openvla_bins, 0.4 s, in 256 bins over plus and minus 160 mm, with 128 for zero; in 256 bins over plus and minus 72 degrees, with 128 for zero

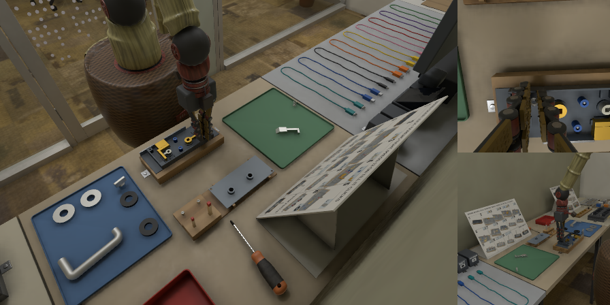R -78 -56 812, 1 63 77, -75 52 -41, 8. Base. Camera 1479, -1 -63 -77

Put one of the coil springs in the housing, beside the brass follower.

128 128 128 128 128 128 45 128 128 128
